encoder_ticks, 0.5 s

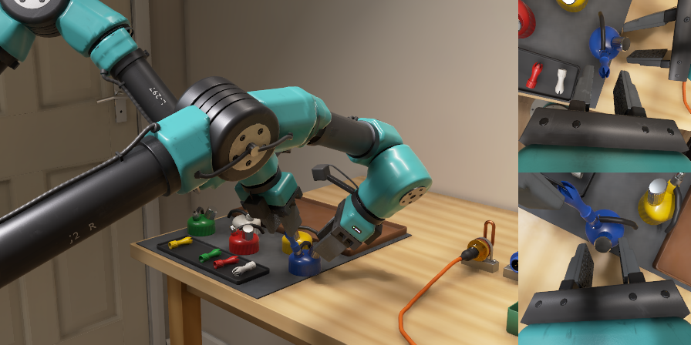R joints -8 65 49 21 85 -132, 746 -68 912, -33 60 -73, 71 67 22, 36. L joints -29 46 107 -77 37 -68, 669 -42 959, 49 10 -86, 32 -95 7, 30. Camera -9 -993 1366, 53 81 -26, 83 -55 -1
1960,2786,2601,2284,3011,548,36,1716,2571,3270,1172,2464,1274,30

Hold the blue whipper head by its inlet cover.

1954,2788,2628,2287,2982,543,0,1741,2606,3252,1128,2450,1299,30
